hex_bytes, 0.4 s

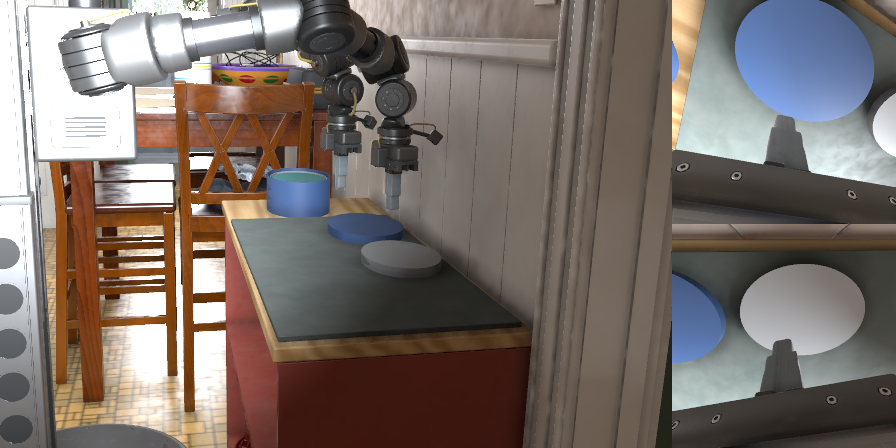R 120 325 1540, 0 100 0, 43 0 -90, 0. L 17 325 1754, 0 100 0, 44 0 -90, 0. Base. Camera 451, 1 23 97, 100 -2 0

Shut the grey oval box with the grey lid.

800800800800800800FF3800800800800800800FFF801800592
